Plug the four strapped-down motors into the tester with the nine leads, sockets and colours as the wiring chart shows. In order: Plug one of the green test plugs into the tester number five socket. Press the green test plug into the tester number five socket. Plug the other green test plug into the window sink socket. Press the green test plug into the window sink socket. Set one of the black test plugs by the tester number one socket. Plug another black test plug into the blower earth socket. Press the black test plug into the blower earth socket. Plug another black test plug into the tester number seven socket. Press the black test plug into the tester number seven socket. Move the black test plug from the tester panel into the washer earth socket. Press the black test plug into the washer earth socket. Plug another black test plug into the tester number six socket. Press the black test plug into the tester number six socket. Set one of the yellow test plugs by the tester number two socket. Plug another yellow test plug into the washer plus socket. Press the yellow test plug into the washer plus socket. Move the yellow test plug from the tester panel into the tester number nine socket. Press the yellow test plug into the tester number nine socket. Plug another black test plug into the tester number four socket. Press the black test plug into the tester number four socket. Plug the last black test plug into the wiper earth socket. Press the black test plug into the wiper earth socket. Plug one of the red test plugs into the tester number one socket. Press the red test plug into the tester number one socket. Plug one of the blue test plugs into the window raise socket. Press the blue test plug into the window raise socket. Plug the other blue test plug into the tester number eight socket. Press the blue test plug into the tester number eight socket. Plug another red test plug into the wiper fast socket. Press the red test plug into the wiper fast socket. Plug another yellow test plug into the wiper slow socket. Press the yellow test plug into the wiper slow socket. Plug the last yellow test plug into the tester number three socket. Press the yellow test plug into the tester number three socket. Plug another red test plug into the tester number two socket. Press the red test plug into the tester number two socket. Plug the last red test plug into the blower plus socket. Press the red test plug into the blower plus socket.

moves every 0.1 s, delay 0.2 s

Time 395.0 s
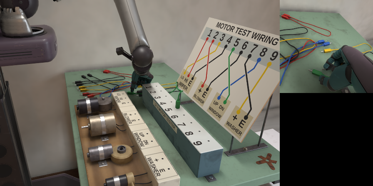C526 R492617501468593515542500591009t515530624i516564625m506543574r490540566l479539560e475495502

hold
R499503499
Rt500506499i501494499m500500499l500500499
Rt501515496i502485495m500500497r500500497l500500497
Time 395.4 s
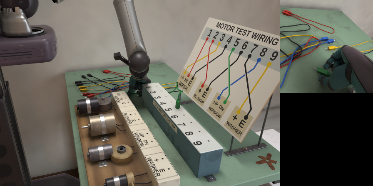C526 R491621502468593515542500591009t516530624i516564625m506543574r490540566l479539560e476497502

Rt502524492i504477491
Rt498497501i498506501m500500501r500500501l500500501
Rt498494502i498508503r500500502l500500502
Rt497493502i496509503
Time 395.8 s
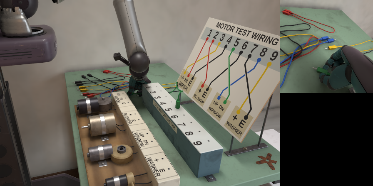C526 R491621502468593515542500591000t517535623i518557623m506544572r490540563l479539557e476497502

Rt497493502i497507502r500500501
Rt498501501i499499501
Rt499503501i500497501
Rt499504500i501496500
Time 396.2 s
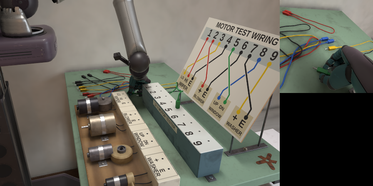C526 R491621502468593515542500591004t516533624i515561625m506543574r490540566l479539559e476497502

Rt500512496i502488496r500500499
Rt502528488i505472487m500500497r500500497l500500498
Rt503535483i507467482l501500497
Rm500500497r500500497
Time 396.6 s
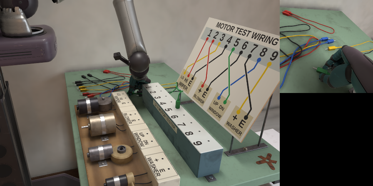C526 R491621502468593515542500591001t517535624i516557625m506543574r490540566l479539559e476497502

Ri506469483m500500497r500500497l501501497
Rt502532485i506470484m500500497r500500497
Rt502530486i506472485m500500497r500500497l500500498
Rt501528487i505474487m500500497r500500497l500500498
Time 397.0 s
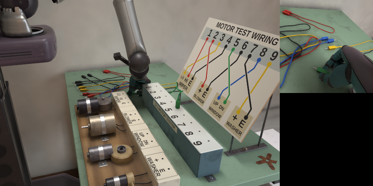C526 R491621502468593515542500591000t517536624i516556625m506544570r490540562l479540556e476497502

Rt501526489i505476489m500500497l500500498
Rt501525489i505477489m500500497r500501498l500501498
R501502502t501525490m500500497l500501498
R503501504t500524490i504478490m500500497r499501498
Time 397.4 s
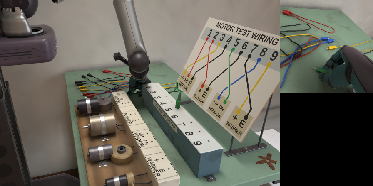C526 R491621502468593515542500591000t517536624i516556625m507544566r491540558l479540553e476497502

R505501506501496502500m500501498r499501499l500501499
R505501506502489504500
R504502504502484505500m500501499r500502499
R503502503502481506500
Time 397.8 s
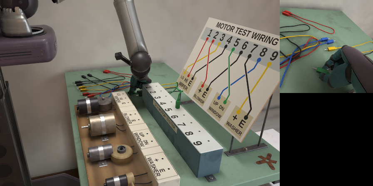C526 R492621503465593514538500592000t517536624i517557625m507545563r490541557l478542551e476498502

R503502502502480506500
R502502502502480507500
R502502502501480507500t501525490i503477489
R502502502501480507500
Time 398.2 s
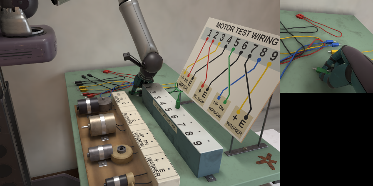C526 R493621504456590507517500599000t517536624i518557625m507545562r490543556l478542551e477503503

R502502502500480507500
R501502502500480507500
R501503502499480506500
R500503502499481506500
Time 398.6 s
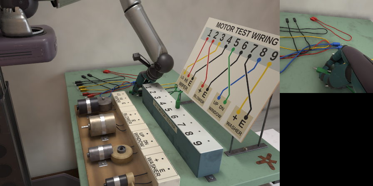C526 R493621505448585497494500600000t517535624i516556625m507545562r490543556l478542551e477510504

R500503502499485505500
hold
Rt500526489
hold
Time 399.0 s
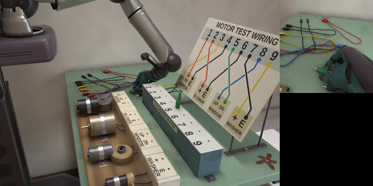C526 R494621505445582486476500597000t518535624i516555625m507545562r490543556l478542551e477515505

Rt499527488i504477489
hold
R498496498500499499500
R498479497501499496500
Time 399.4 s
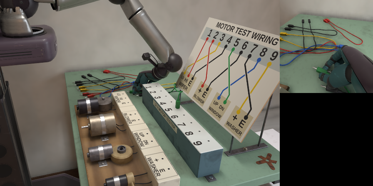C526 R494621505445582486475500597000t518535624i517556625m507545562r490543556l478542551e477515505

R499460493502499492500
R499443486504500486500t502518493i501483493l500500499
R499436478505500481500t506516495i501485494
R499435469506499478500t508519494i502482493
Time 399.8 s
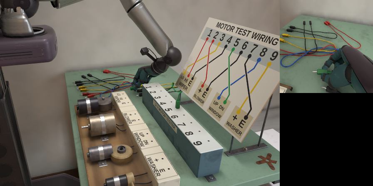C526 R494611504452587487474500597000t512537624i517557625m507545562r490543556l478542551e474503507

R500440461506499477500t507521492i504480492
R501449451506499477500t505523491i503479491
R503460442506499477500t503521491
R504471435507499477500t506519493
